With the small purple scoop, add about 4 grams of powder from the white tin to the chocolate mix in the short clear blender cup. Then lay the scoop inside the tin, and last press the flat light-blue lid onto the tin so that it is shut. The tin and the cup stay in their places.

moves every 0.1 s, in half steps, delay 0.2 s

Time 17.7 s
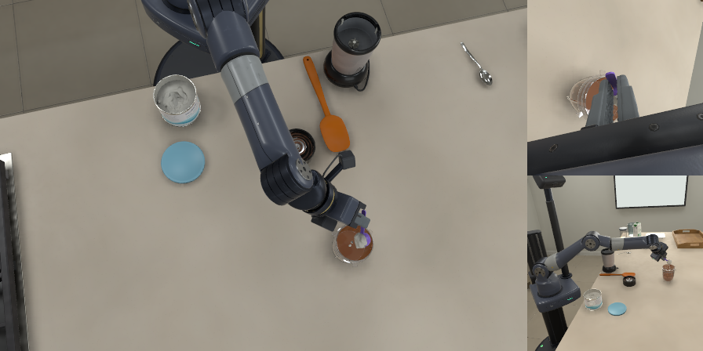C574 R549721290574566484553430452008e477674379

R493494496525510455500
R495494497523510456500
R496496499522510458500
R494496501522510460500
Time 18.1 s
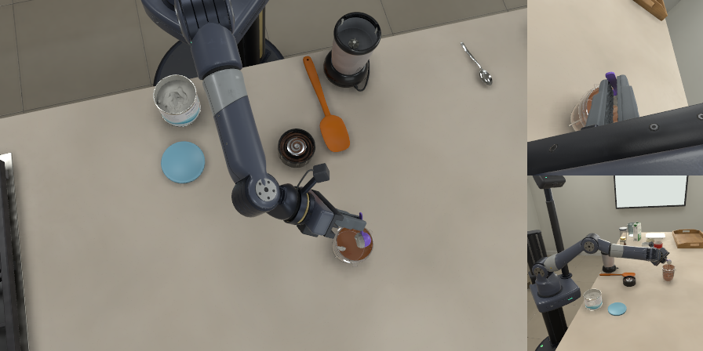C574 R548720289591540487523427436008e472677376

R494498501520510462500
R494498499520510462500
R494498499519510463500
R494500499520510462500
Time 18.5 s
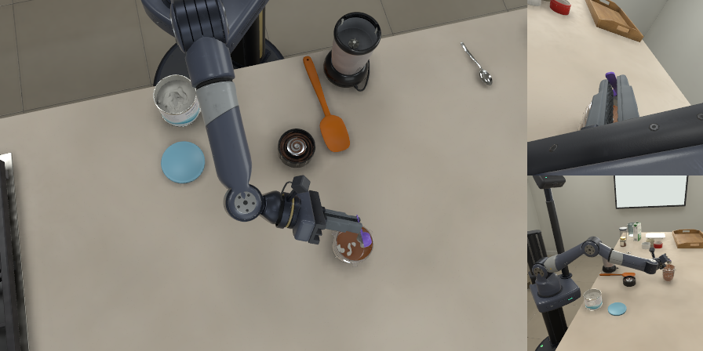C574 R547720288598514483496435424008e470680374

R494500501520508462500
R494500501519508463500
R496500501515508473500
R498498501511506480500
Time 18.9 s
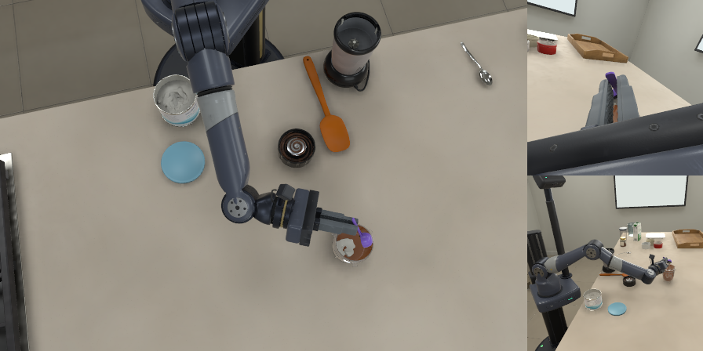C574 R545721287597489476474452416008e471685372

hold
hold
hold
hold
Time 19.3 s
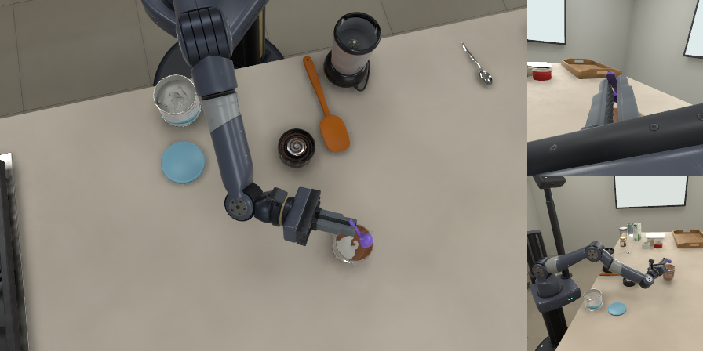C574 R545721287594479472466462414008e472686372

hold
hold
hold
R501496504497498505500
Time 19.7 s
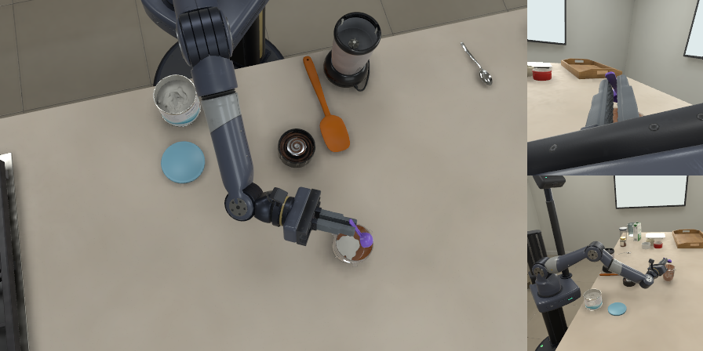C574 R545721287594479472466462414008e472686372

R503494505493496513500
R503492505486494523500
R504490507481492535500
R504486509476488548500
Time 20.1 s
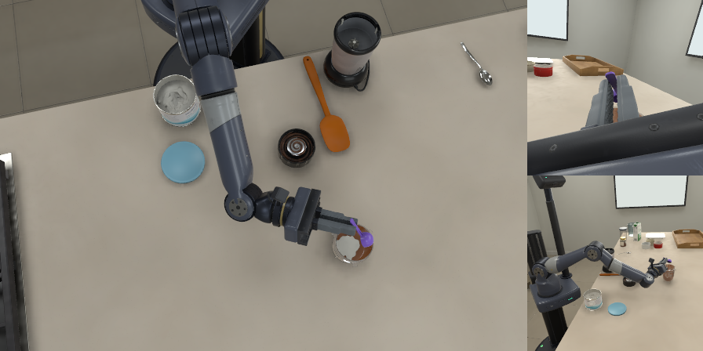C574 R545720287595485475470456415008e471684372

R499488512474488555500
R478492523487498554500
R453498540504510550500
R426506558519522548500
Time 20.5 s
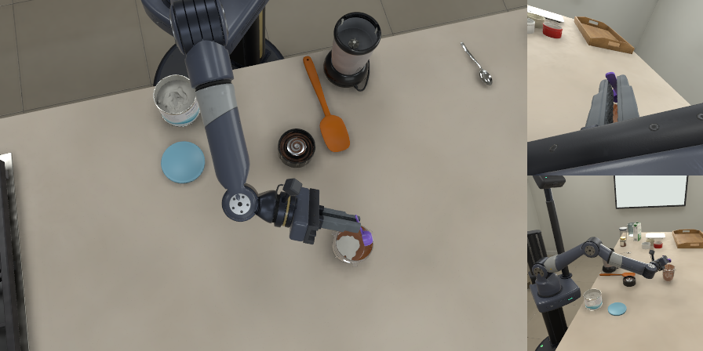C574 R546719289597516482496437423008e470673377

R406512572530534544500
R398514580537538544500
R398516582539538542500
R395516584539540544500
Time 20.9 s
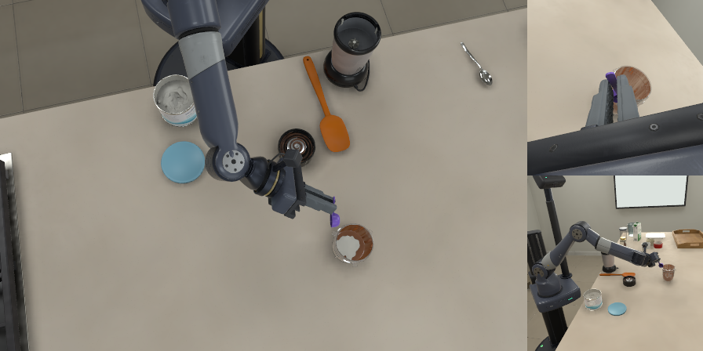C574 R529720302581551471500450413008e464648395

R395514586539540544500
R392512587539540542500
R393512585539540542500
R392512589539540544500
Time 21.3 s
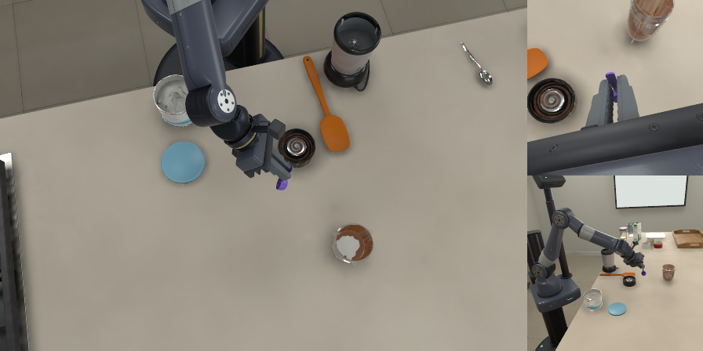C574 R506723320551581470485474405008e460635412

R394512590539540544500
R394510590539542544500
R391506593539542544500
R393504593539540542500
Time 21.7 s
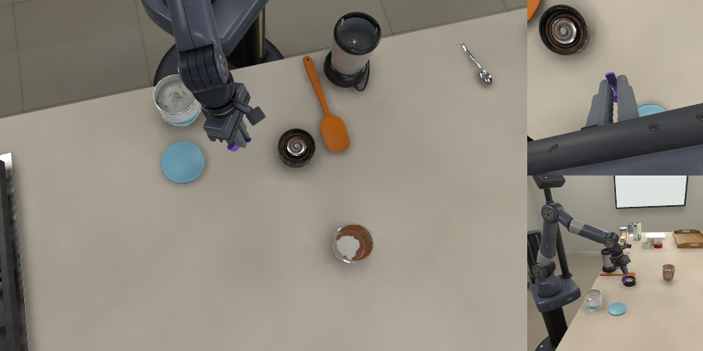C574 R483726339516598485462492408008e458630422

R395506594539540542500
R400508589537538542500
R415514580532534537500
R447534551523522524500
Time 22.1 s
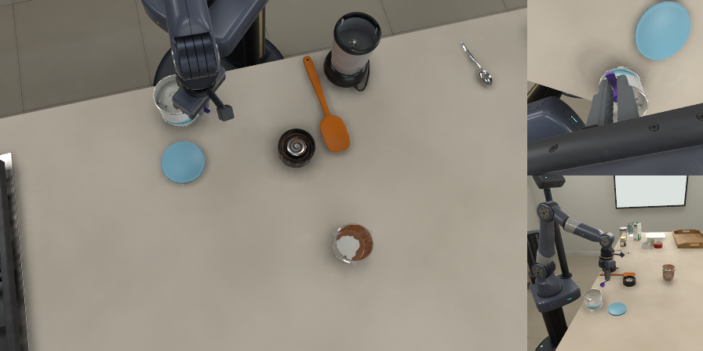C574 R461727359484598513437500422008e456629424

R475556525515510514500
R494560509510504509500
R499550504507500506500
R500538502507500506500
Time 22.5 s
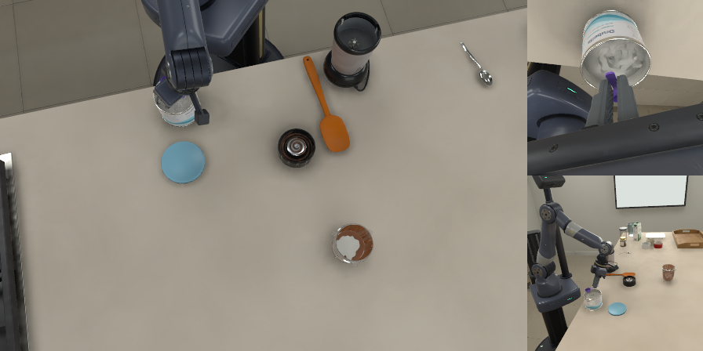C574 R451736368471591530428500431008e457633416

R500530502507500506500
R500520500
R500512502501500502500
hold
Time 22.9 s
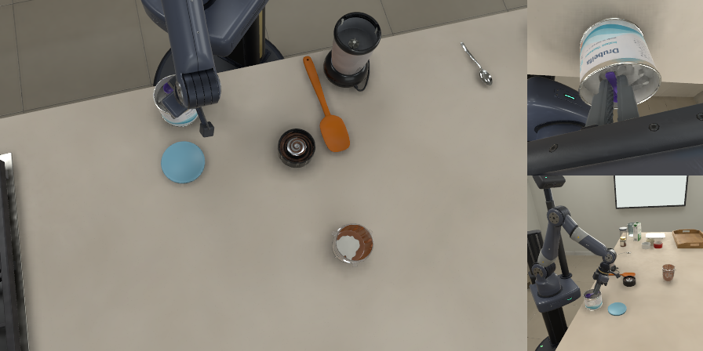C574 R451744368467588535428500431008e459636410

hold
hold
hold
R498500501
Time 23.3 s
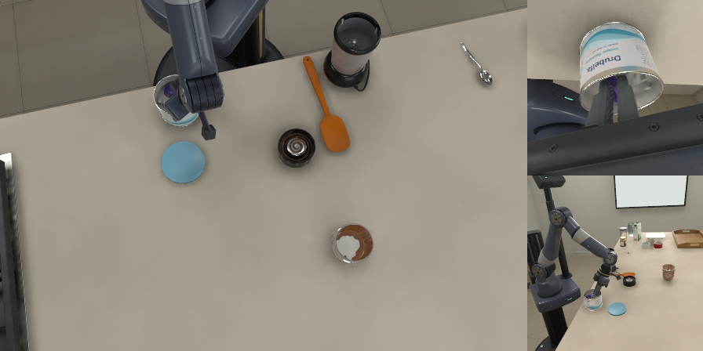C574 R451745368466587535428500431008e459637409

hold
R498500501
R498500501
hold
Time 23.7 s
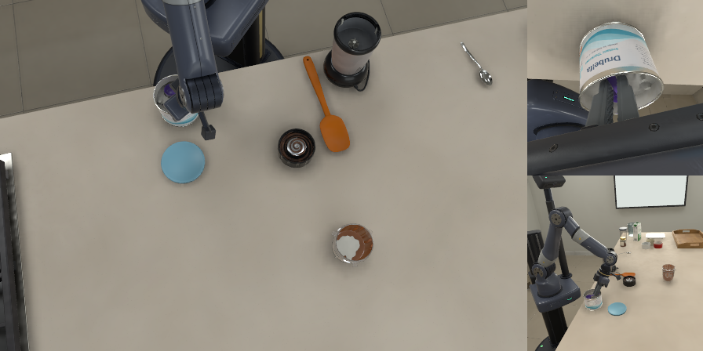C574 R451745368467587535427500431008e459637409

hold
hold
hold
hold
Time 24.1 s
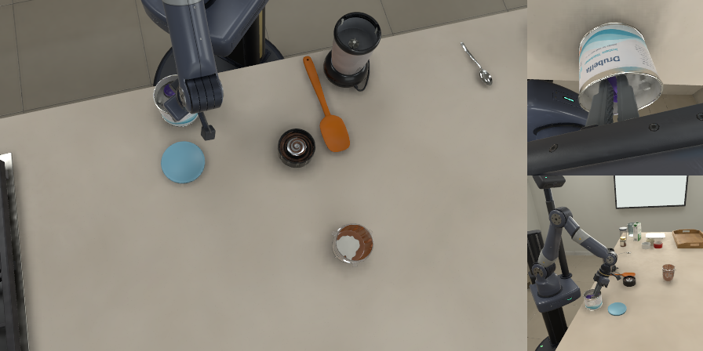C574 R451745368467587535427500431008e459637409

hold
hold
hold
hold
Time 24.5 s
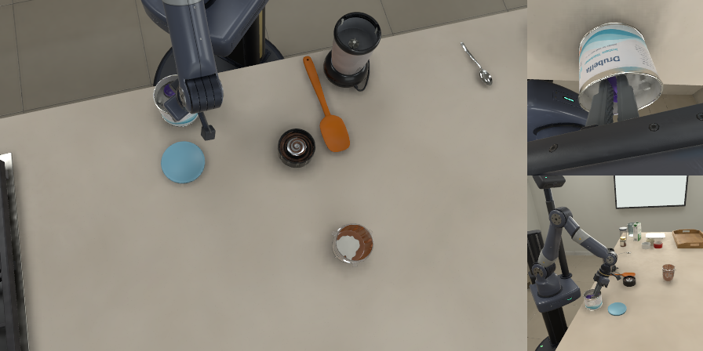C574 R451745368467587535427500431008e459637409

hold
hold
hold
R500500502500500500512
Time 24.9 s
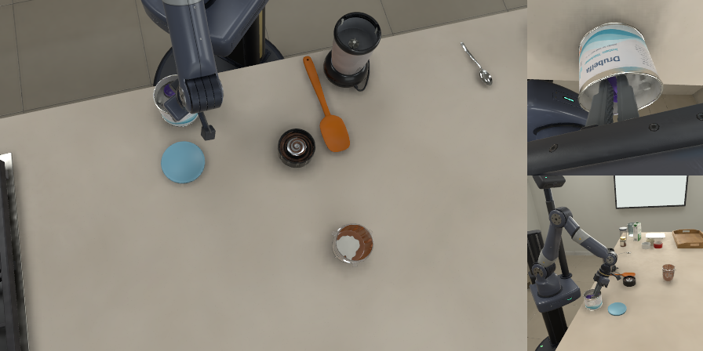C574 R451745368467587535427500431008e459637409

hold
hold
R498498501
R498494501
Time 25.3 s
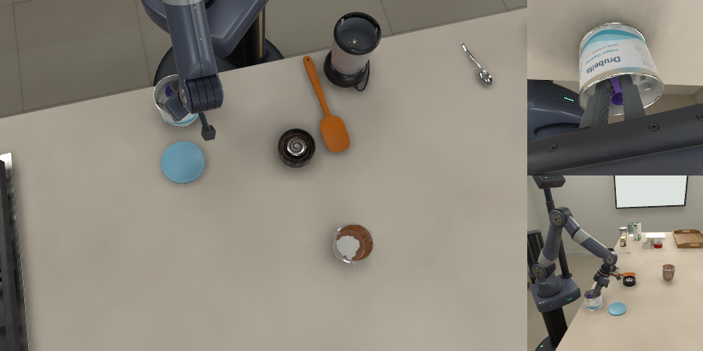C574 R451745368466587535427500431020e459637409

R498484501
R499468504
R499448504
R500442502
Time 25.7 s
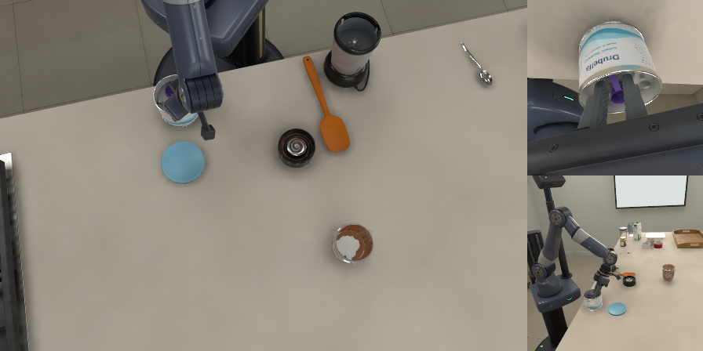C574 R451743368466587535427500431020e459636411

R498454501
R498472501
R498486501
hold
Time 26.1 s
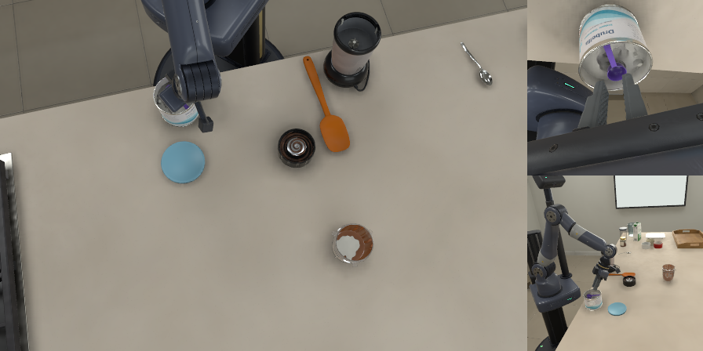C574 R451733368467587535428500431020e458633416

hold
hold
hold
hold
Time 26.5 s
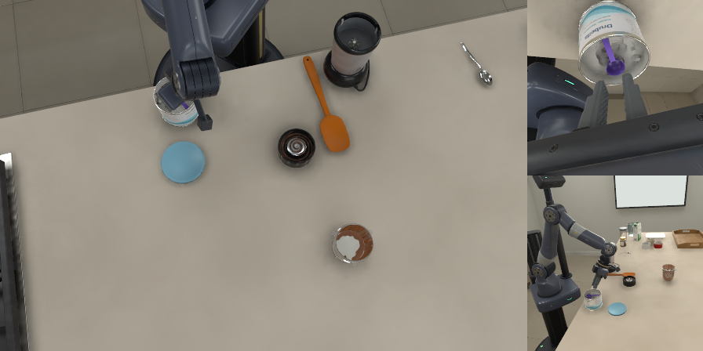C574 R451732368467587535428500431020e458633416

hold
hold
hold
hold
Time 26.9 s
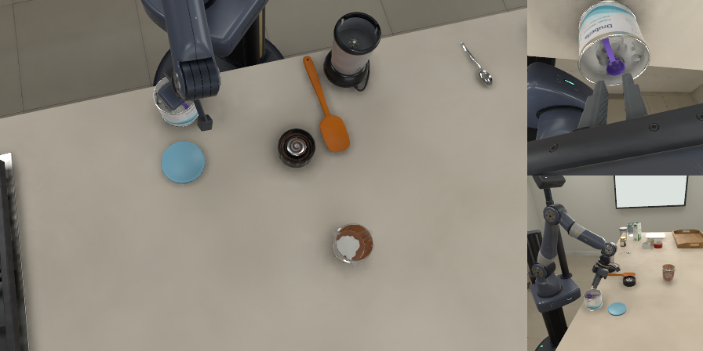C574 R451732368466587535428500431020e458633416

R500502492497500497540
R501506480494500492540
R502514459487500487540
R503520437481500483540
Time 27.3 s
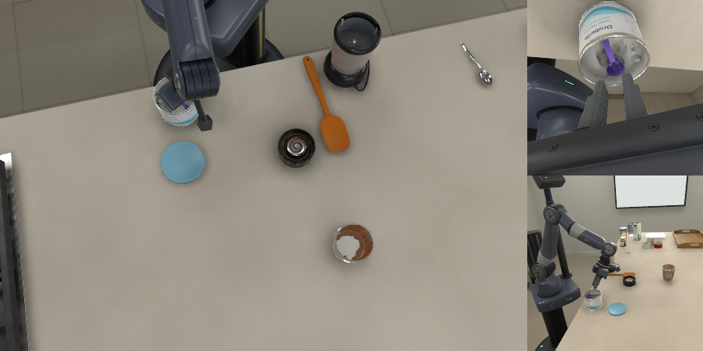C574 R451732366468588534428500431025e457633415

R504526415475500477540
R506532399470500470540
R505536394468500470540
R506540401470500472540
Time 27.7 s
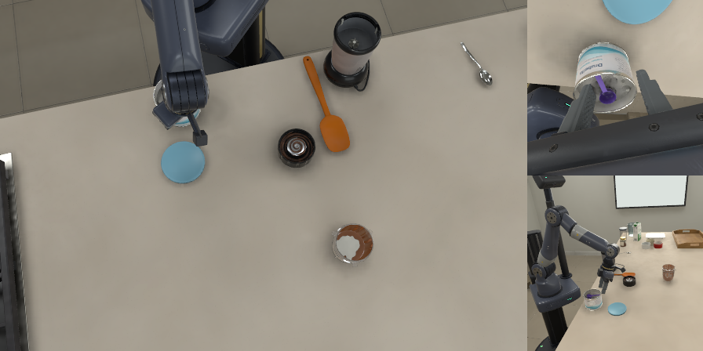C574 R452737351481596520427500431061e455636409

R505552429476500480535
R502564459486500488500
R502558484493500494500
R499542496
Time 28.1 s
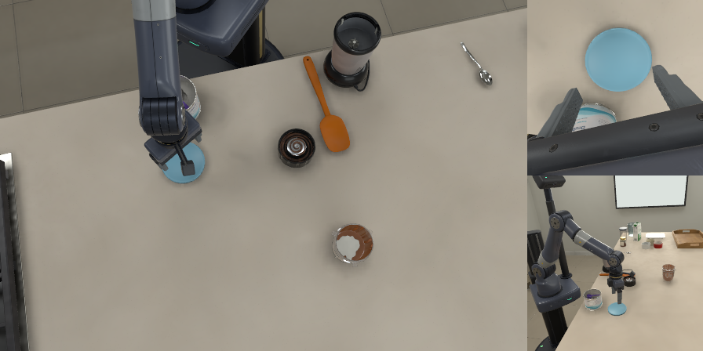C574 R453748332499600502427500431097e452642400

R499520504
hold
hold
hold
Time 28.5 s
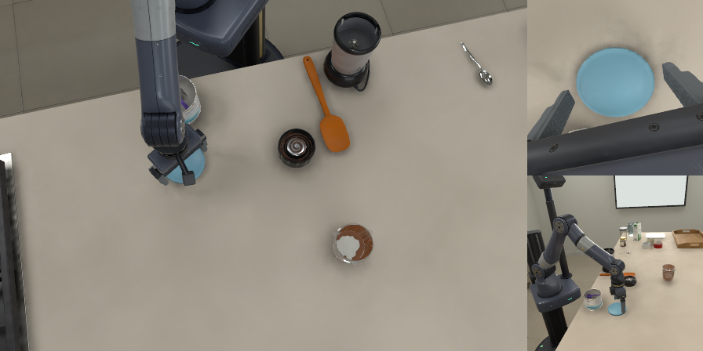C574 R453756331500600500427500431110e452644397

hold
hold
hold
R500502502
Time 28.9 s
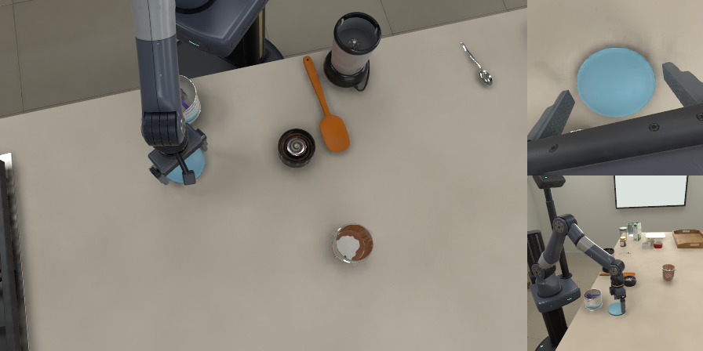C574 R453756331500600500427500431110e452644397

R502508500
R504518501
R503524503
R499522506
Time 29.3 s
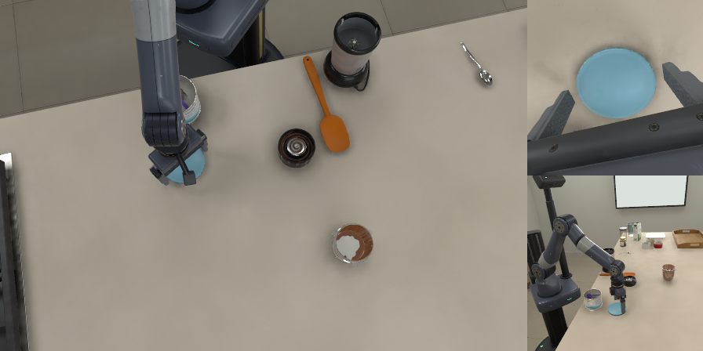C574 R454757331500600500427500431110e452645396

R493514511
R488506516
R486502517
R489500512
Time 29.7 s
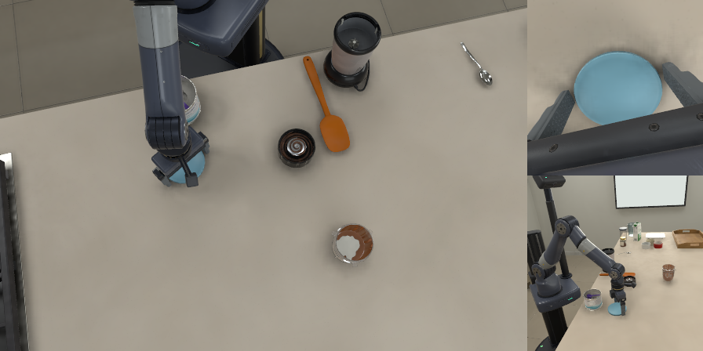C574 R453761332500600500427500431110e451646396

R492500508
hold
hold
hold
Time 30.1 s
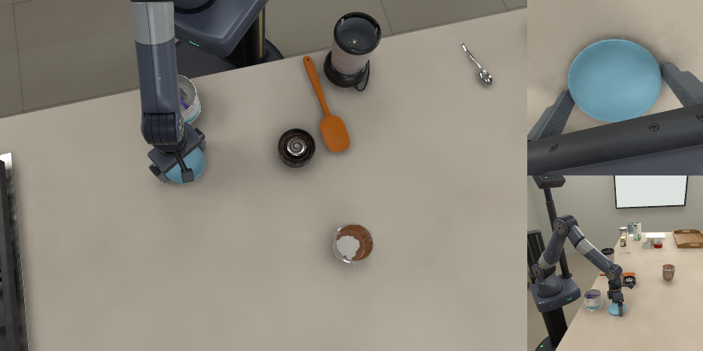C574 R451762334500600500427500431110e451645396

hold
hold
hold
R500498502500500500460
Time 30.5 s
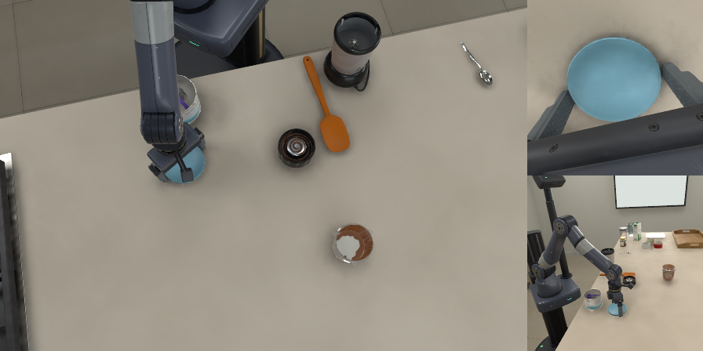C574 R451762334500600500427500431110e451645396

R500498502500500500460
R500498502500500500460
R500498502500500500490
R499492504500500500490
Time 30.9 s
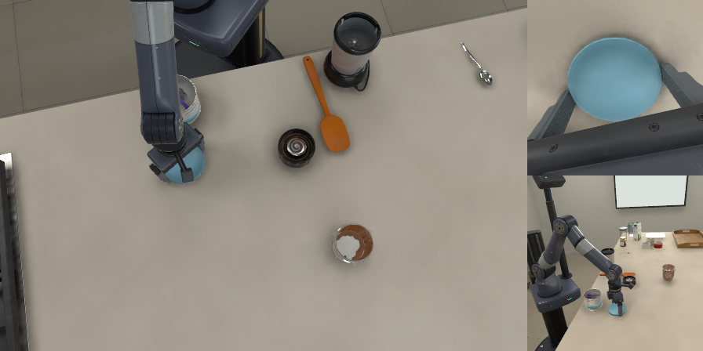C574 R451762334500600500427500431105e451645396

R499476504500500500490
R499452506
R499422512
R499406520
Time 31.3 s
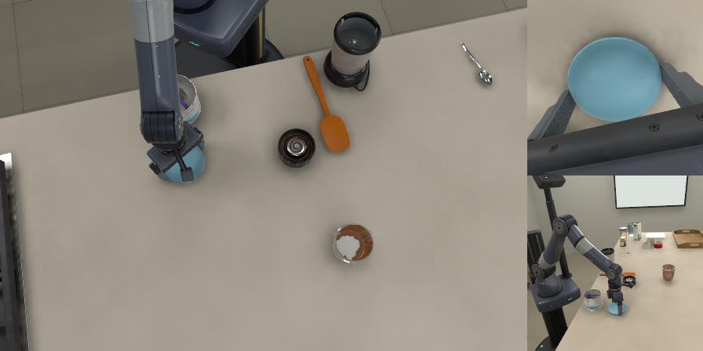C574 R451758334500600500427500431105e451643399

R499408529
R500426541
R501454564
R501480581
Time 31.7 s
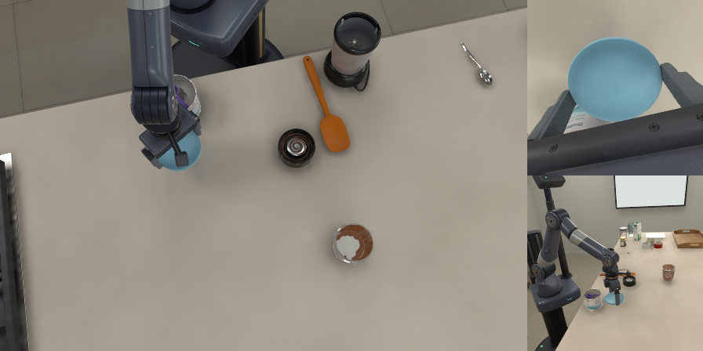C574 R451740339500600500427500431105e451634412

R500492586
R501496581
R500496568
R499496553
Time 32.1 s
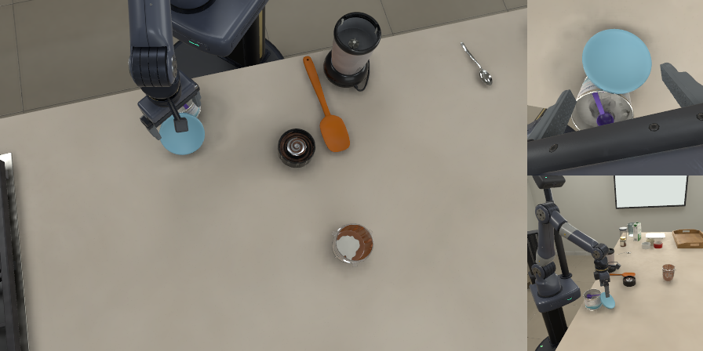C574 R452735355500600500427500431105e451628427

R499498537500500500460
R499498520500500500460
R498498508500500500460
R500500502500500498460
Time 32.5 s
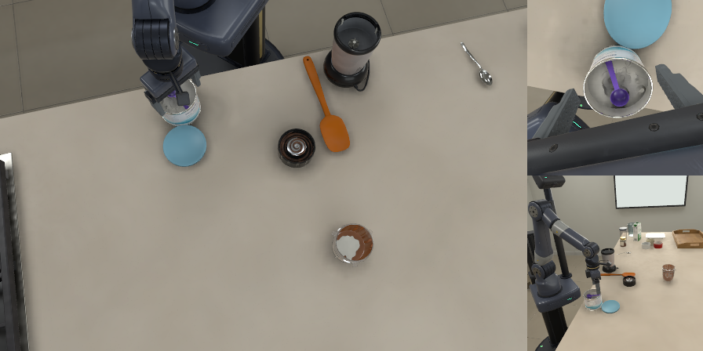C574 R452735366500600500427500431089e451626434

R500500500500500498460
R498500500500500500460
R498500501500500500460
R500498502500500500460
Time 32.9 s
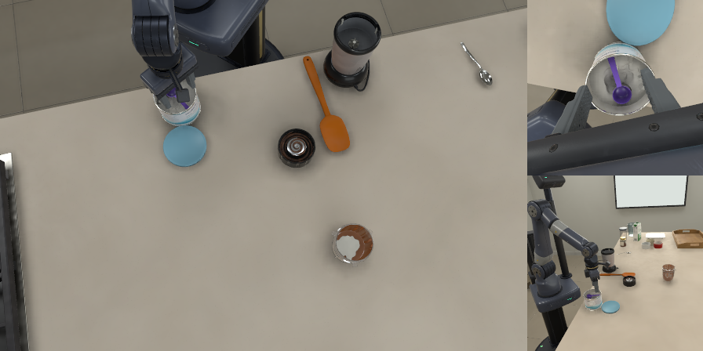C574 R452735366501600500427500431053e450626434

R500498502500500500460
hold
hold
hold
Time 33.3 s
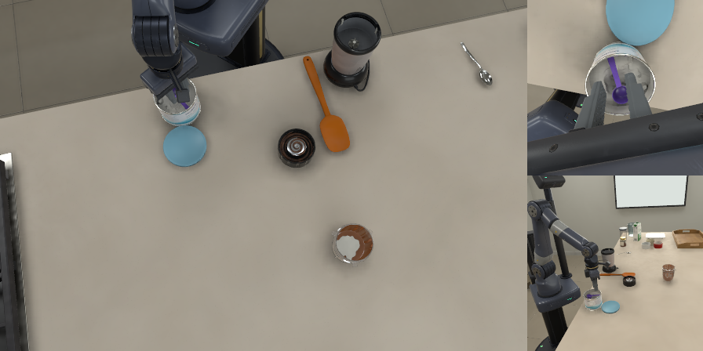C574 R452735366500600500427500431021e451626434

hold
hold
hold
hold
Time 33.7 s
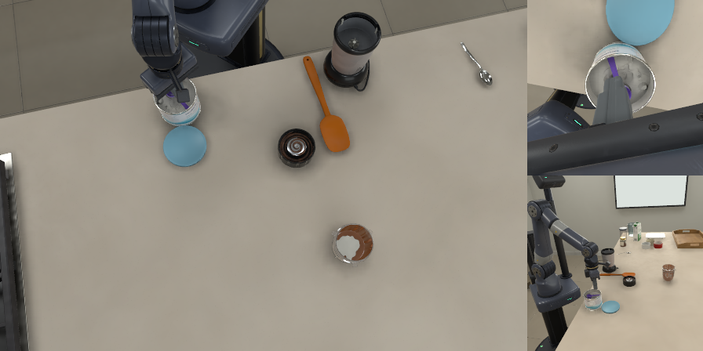C574 R452735366500600500427500431000e451626434

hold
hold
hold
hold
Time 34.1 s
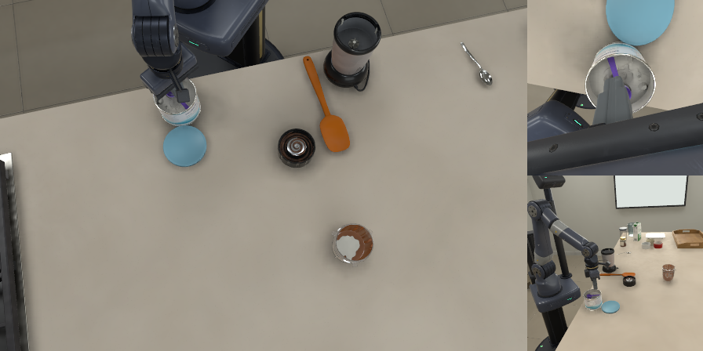C574 R452735366500600500427500431000e451626434

R500502490500506500540
R500508475500516500540
R501516455500528500540
R500522434500540500540
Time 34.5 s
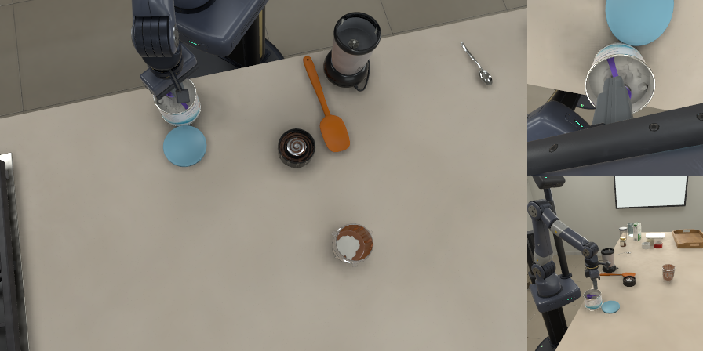C574 R452735364500600500425500434007e451627431

R502528416500550500540
R501538410498554500540
R501554435498540500540
R499566461498524500540
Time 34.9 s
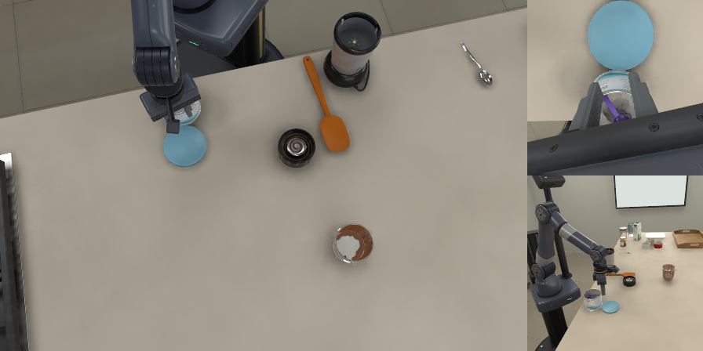C574 R452740351500600501410500456039e451631419

R500558484498512500540
R499542498498504500540
R499522504498500500535
hold
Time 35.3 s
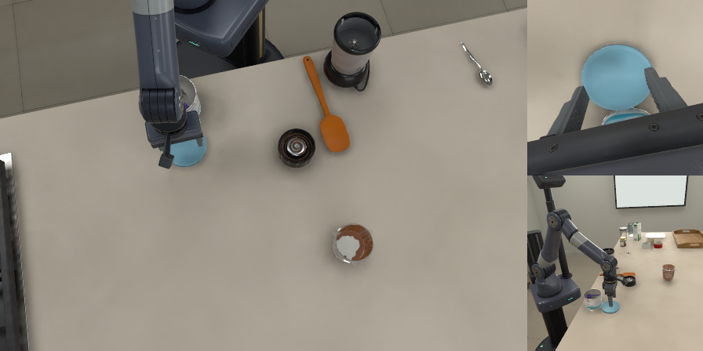C574 R453754340500600500403500477079e451639404

hold
hold
hold
hold
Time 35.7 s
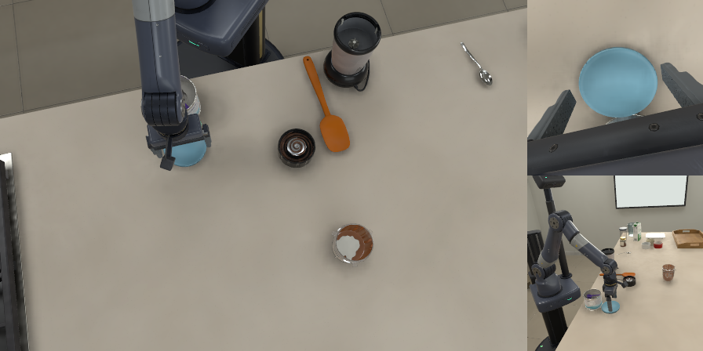C574 R453755341500600500403500477110e451640404

hold
R500502500
R500508500
R500518500
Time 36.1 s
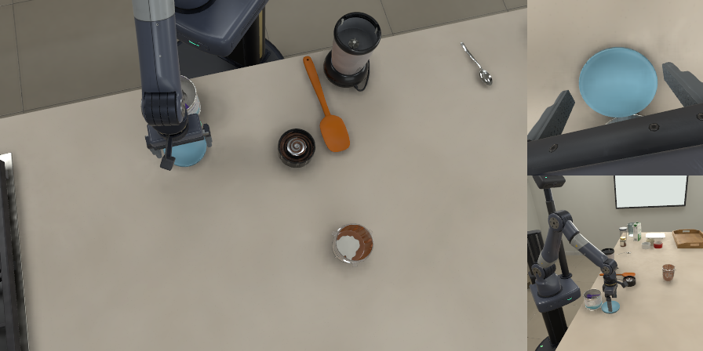C574 R453755341500600500403500477110e451640403

R500524500
R499524504
R498516510
R494508517
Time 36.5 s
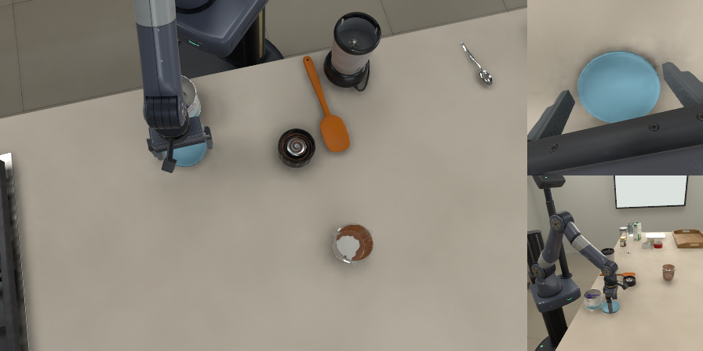C574 R453759340500600500403500477110e451641401

R493504521
R495500519
R497498512
hold
